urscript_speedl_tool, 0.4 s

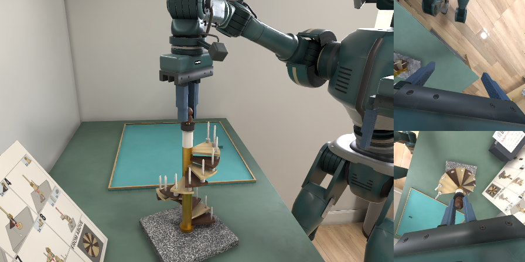R -16 192 579, 0 100 0, -60 0 -80, 18. L 353 212 452, 0 100 0, 63 0 -78, 110. Base. Camera 504, 1 37 93, 100 -2 0

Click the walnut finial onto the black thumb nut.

speedl(in_tool([0.000, 0.000, -0.010, -0.01, 0.00, 0.00]), a=5) # right
rq_move(178) # right
speedl(in_tool([0.000, 0.000, 0.000, 0.00, 0.00, 0.00]), a=5) # left
rq_move(0) # left
set_base([0.000, 0.000, 0.000])
